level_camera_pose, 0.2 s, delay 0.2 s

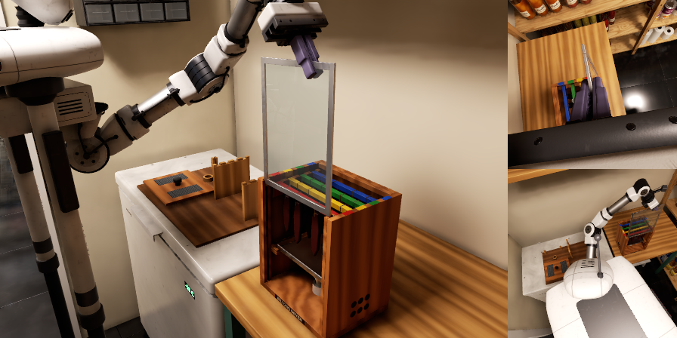R 98 110 709, 32 79 -53, -84 -2 -54, 4. Base. Camera 1504, -1 38 93, 100 3 0
R525528427532579447416498446004 B500500500

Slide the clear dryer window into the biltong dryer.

R526529426530581450416498446000
